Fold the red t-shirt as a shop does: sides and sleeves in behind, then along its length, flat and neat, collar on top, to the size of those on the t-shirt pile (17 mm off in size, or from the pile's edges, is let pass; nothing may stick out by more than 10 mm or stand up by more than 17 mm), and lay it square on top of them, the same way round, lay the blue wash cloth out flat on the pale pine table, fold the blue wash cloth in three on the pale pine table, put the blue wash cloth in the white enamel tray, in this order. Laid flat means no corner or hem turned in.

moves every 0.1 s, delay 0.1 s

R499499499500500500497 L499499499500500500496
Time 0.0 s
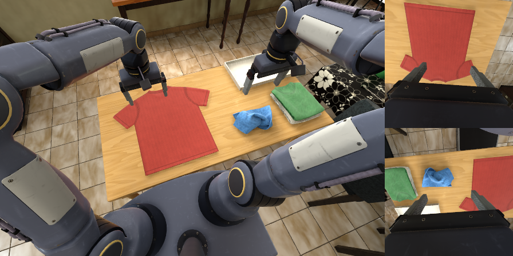C561 R559613352500600500406500467110e568531277 L462621347500600500406500467110e437536277

R494501496 L495502500500499500500
R486505491500500500493 L487506502500498500491
R479508487 L479510504500496500500
R475509486500500500495 L476511505500496500494
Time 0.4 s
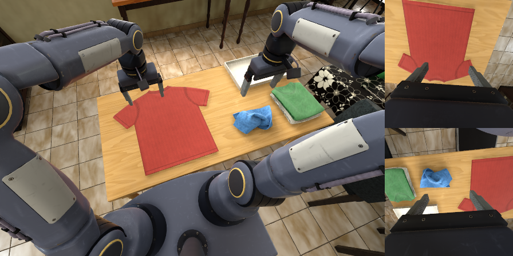C561 R555615350500600499406500467103e568531277 L459623347500600500406500465101e436537277

R472510484 L474513506500495500500
R470511484501500500495 L473513506501495500493
R468513482 L471515507501494500500
R466514481500500500494 L470516507500494500492
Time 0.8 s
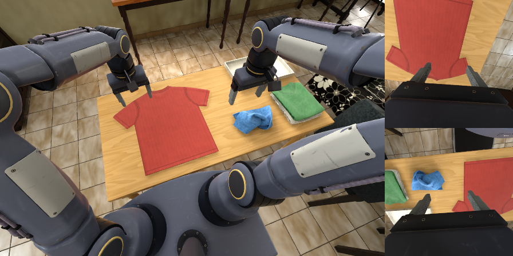C561 R544620344500600500406500467093e569532275 L448629350500600500409500458088e433538280

R464516480 L469517508500494500500
R464516480500500501494 L471517507501494500492
R463517479 L472517506500493500500
R462518479500500500494 L472518507500493500492
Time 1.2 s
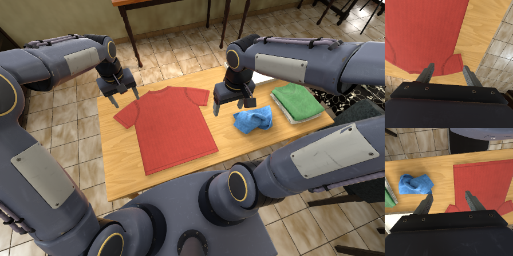C561 R527627335500600500406500467081e569532279 L434637354500600500414500449072e428542285

R461520479 L473519508500493500500
R461520479500500501493 L475519506501493500491
R461521478 L478519505501492500500
R461521478500500501494 L481518505500492501494
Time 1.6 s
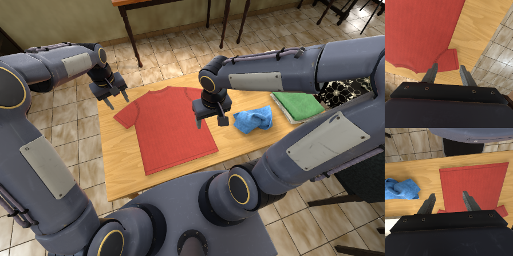C561 R511636326500600500406500467068e564532290 L424645357501600500420500440055e425547289

R460522479 L485519505500493501500
R460522479500500500493 L488519505500494500497
R462522480 L490518504501495500500
R463522480500500501495 L492518503501496500497
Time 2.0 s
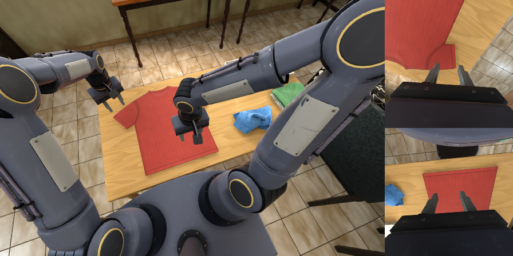C561 R497644319501600500406501467055e556533302 L419652359500600500425500434046e424550293

R463523480 L493518503500497500500
R464522480500500501495 L494518503500498500497
R465522481 L494517503500498500500
R467522482500500500496 L495516502500498500500
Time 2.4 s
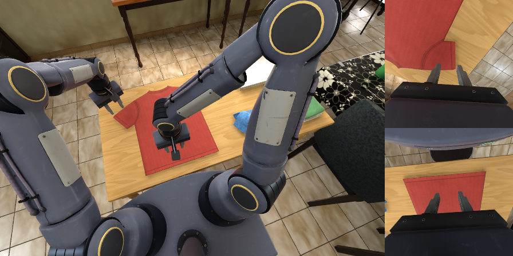C561 R482654311500600500406500467045e538537312 L416660361500600500428500431040e423555297

R469521484 L495515502500498500500
R471521484500500501496 L497515501501498500495
R473520485 L498514501501498500500
R475520486500500501497 L498513501500498500500
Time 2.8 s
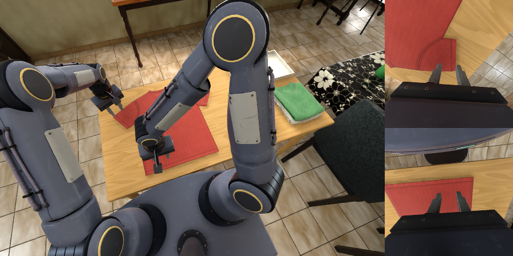C561 R469663305500600500406500467037e519542315 L414667362500600500430500429035e422559300

R476518488e468516501 L498512501
R479517489 L499511500500498501497
R481516490 L500510500
R484514490 L501508500500499500500
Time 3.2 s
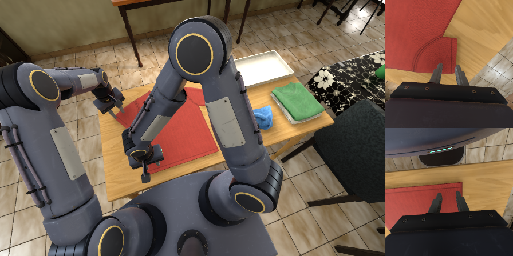C561 R460671300500600500406500467034e505548315 L414672362500600500432500427032e422562303

R489509493 L500505499
R495504497500499500497 L500502499
R499500499500500500497
R501499499500500500500
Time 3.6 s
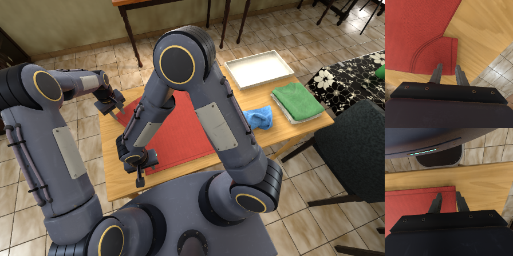C561 R456674298500600500406500467034e498551314 L413674362500600500432500427032e422563304

hold
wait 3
L502498499
R502499499
hold
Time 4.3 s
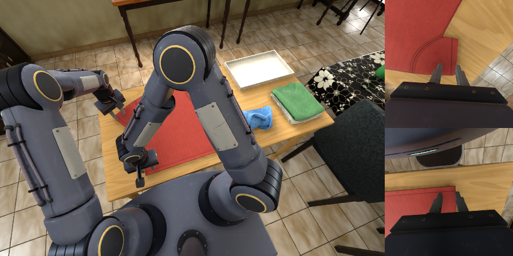C561 R456674298500600500406500467031e498551314 L414674362500600500432500427032e422563304

hold
L501499499500499500500
R501502500 L501502499
R502505500 L501504498500498500500
R502507500 L501507498500497500500
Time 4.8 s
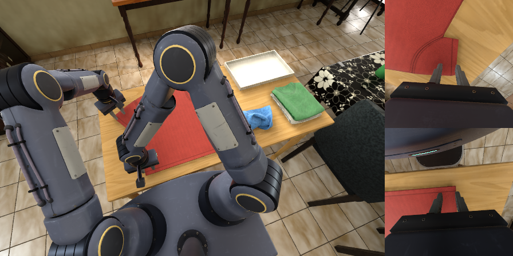C561 R456674298500600500406500467031e498551314 L414674362500600500433500426032e422563304

R502508500 L501508498501497500500
R502508501 L501508498501497500500
R502508501 L501508499500496500500
R501507500 L501507499
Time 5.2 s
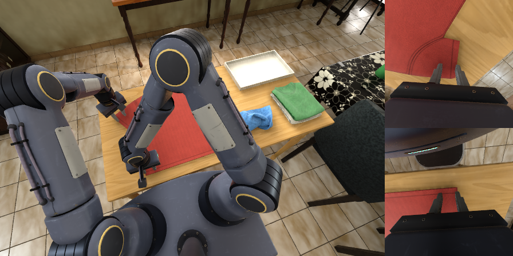C561 R457678298500600500406500467031e495553314 L414678362500600500437501423032e422565305

R501507499 L501506499
R501506499 L500504499
R501504499 L501504500
R501503500 L501503500
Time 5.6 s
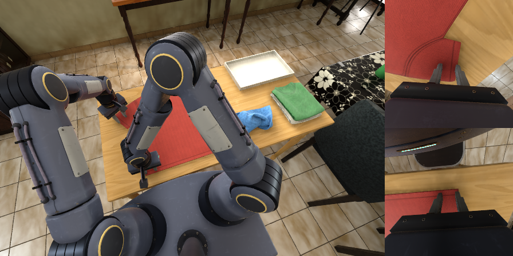C561 R457681298500600500406500467031e494555313 L414680362500600500438500422032e422566306

R501503500 L501503499
hold
hold
R502502500500500500497 L501502500500500500496
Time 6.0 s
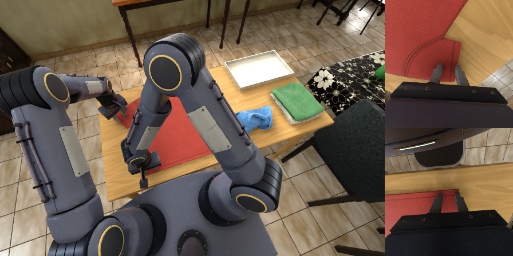C561 R457681299500600500406500467031e493555314 L414681362500600500438500422032e422567307

R502501500500500500492 L502501501500500500490
R503501500 L503501501500500500490
R504501500500500500490 L503501501500500500490
R504501501 L503501501500500500495
R503501500500500501495 L503501501500500500494
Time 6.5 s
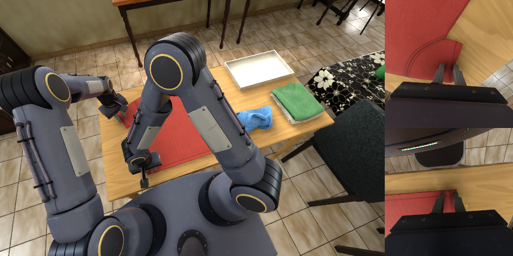C561 R457681299501600500406501467021e494555314 L414681363500600500438500422022e422567307

R504501500 L503501501
R504502500500500500496 L503501501500500500496
R504502501 L503501501
R503501500500500500497 L502501501500500500497
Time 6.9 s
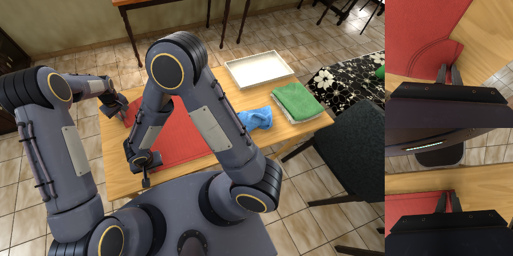C561 R458681299500600500406500467013e494554314 L415681363500600500438500422013e423568307

R504501500 L503501501
R504502500500500500497 L503501502500500500497
R504501501
R504501501 L502501501
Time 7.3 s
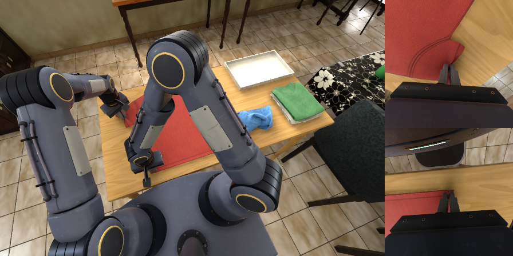C561 R459681299500600500406500467006e495554314 L415681364500600500438500421005e424568308

hold
hold
hold
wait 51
R502498500 L502494499503501502500
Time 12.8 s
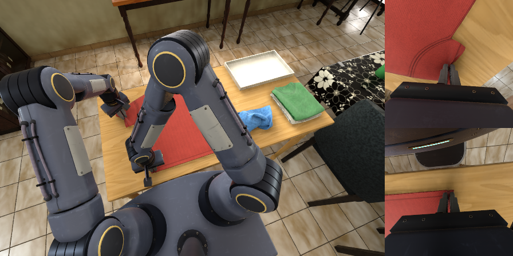C561 R460681299500600500406500467006e495554314 L416681365500600500438500421005e424568308

R503495500 L502488499505501504500
R502494499500500501500 L503483499506501505500
R502494499 L503483500507501505500
R501494500500500501500 L504482501508502506500
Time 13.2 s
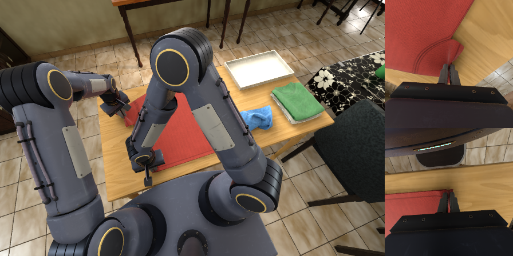C561 R460679299500600500406499467005e497553314 L416676364495600507437502422005e426563305

R502494500500500501500 L505482501508502507500
R503494500500500502500 L508481502508504508500
R504494500 L509480502507505508500
R504493501499500502500 L512480503507506509500
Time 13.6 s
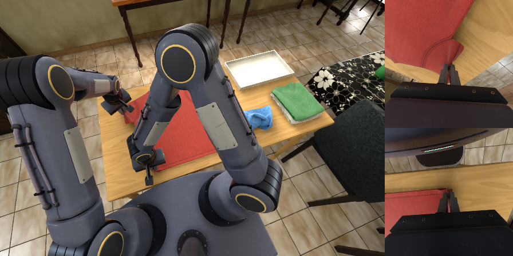C561 R461677300498600500406498467005e499551314 L419669365485597518433504426005e433556301

R504494500499500502500 L513481504507506509500
R505494501499500503500 L516481505507507509500
R506494501499500503500 L518482505506509509500
R507494501499500503500 L520483506505510509500
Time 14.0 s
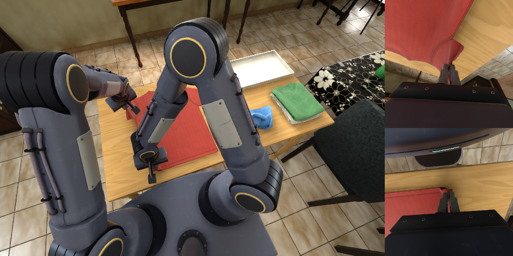C561 R463674300494600498406494467005e503549315 L424661367476592530426502433005e445550297

R507495501499500503500 L522485507504510510500
R507496502499500504500e514497507 L523487507504511510500
R507496502499500504500e515497507 L525489508502512509500
R508496502498500504500e514497505 L525492508501512509500
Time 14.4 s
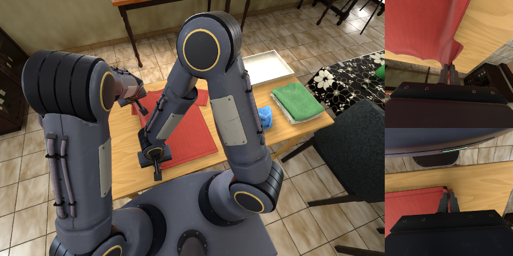C561 R465672301489599497406489467005e508547316 L433655370469587539417495445005e458548294

R507497502498500505500e513497504 L526494508500512509500
R508498502498500505500 L526496508498512509500
R508499502499500505500 L526499508497511508500
R508500502499500505500 L525502508496511508500
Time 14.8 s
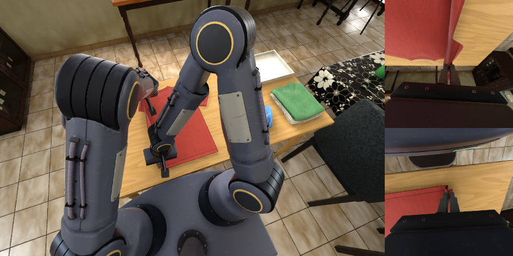C561 R468672302483598494407482467005e514545318 L443653374466583543410483460005e467550292

R507501501498500505500 L525503508495511508500
R507501501498500506500 L523505507494511507500
R506501502498500506500 L522507507493510507500
R506502501498500506500 L519509506493508506500
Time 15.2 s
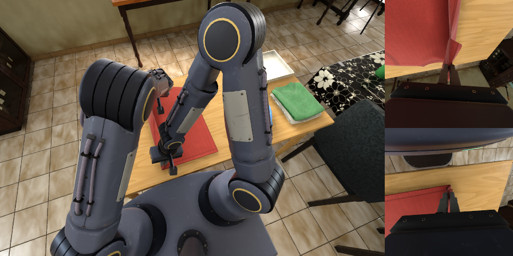C561 R471672303475596492409473468005e517545318 L453655378463583542407471476005e472553294

R506502501498500505500 L519510506493508506500
R505502500498500505500 L516510504493507506500
R504502500498500505500 L515510504493506506500
R504503500498500505500 L512511503493505505500
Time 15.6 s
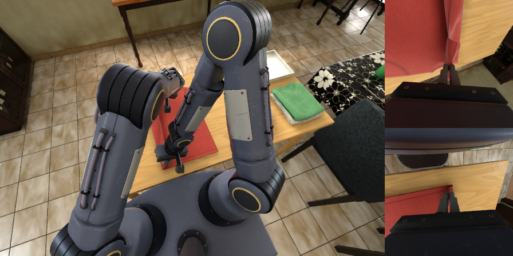C561 R473673304467594489411465469005e519545319 L461660380460584538409461490005e475559298

R503503500499500505500 L510511503493504504500
R502502500499500504500 L508510502494503504500
R502502499499500504500 L507508501494503504500
L504505500
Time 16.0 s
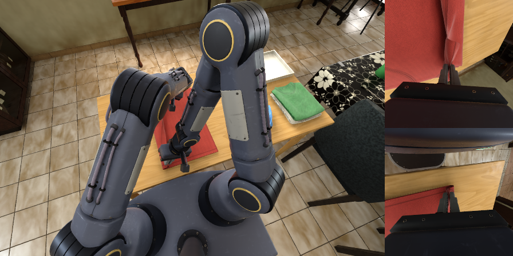C561 R474674305461591487414459470005e518545320 L465664382457584532411455499005e477565302

hold
hold
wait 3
R498500499 L499499500
hold
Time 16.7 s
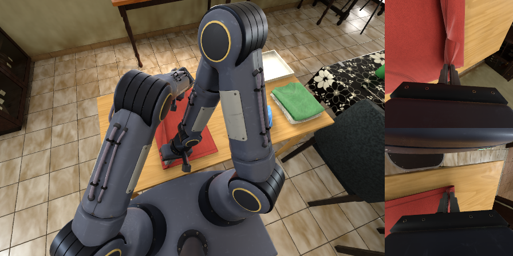C561 R475674305460591486414458470005e517545320 L466665382456584530412453501005e477567304

hold
hold
hold
R501502499499499502500 L502505500497502502500
R502503499498499505500e496505505 L505511501493503505500
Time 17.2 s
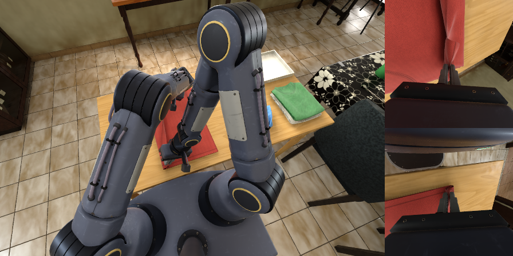C561 R474674305460591486414458470005e517546320 L465665382456584530412453501005e477567304

R502504500498500506500 L506515501491502506500
R502504499498500506500 L505515500491502506500
R501504500498501505500 L503514500492502505500
R501503499498500505500 L502514500492502505500
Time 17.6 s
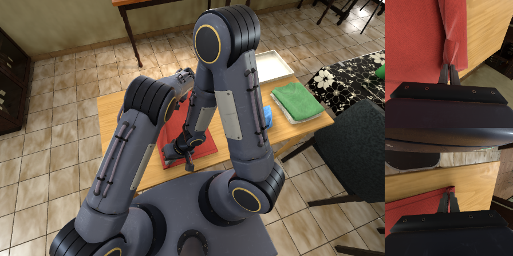C561 R475676305453587483418451471005e515548322 L467671383450584522415448509005e478576308

R500503499499500505500 L501512500493501505500
R500503499499500504500 L500510499494500504500
R500502499499500503500 L500507499496500502500
R499500499499500502517 L499504499497500501517
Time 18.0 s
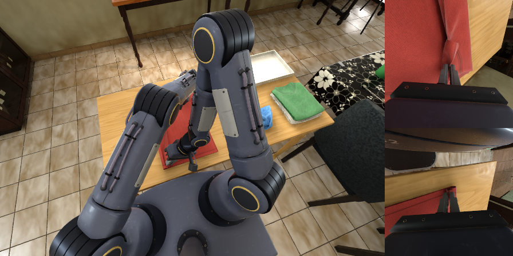C561 R475677305448583482421445472005e514551326 L468676383445582514419443516005e479586311

R497498498 L497499499499500501500
R494496497 L494496500
R495496497 L494495500
hold
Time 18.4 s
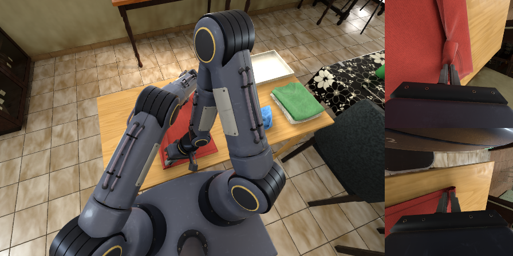C561 R474677304446582481422443473016e515552326 L467677383444582512420443518005e479587312

hold
hold
hold
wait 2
R499500499503500495503 L499501499499500494503
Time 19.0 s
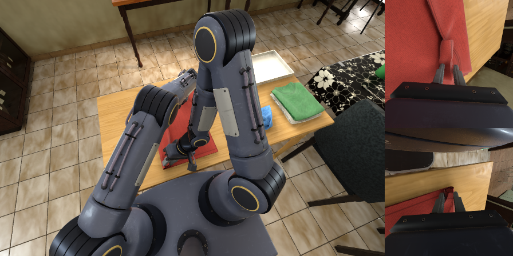C561 R474677304446582481422443473022e515551326 L466676383444582512420443518022e478587312

R498500498505500489507 L498502499497500488507
R498500498505500486500 L497501498497500485500
R500501499505500485503 L499501498497500485504
R502501500505500485500 L501501498497500485500
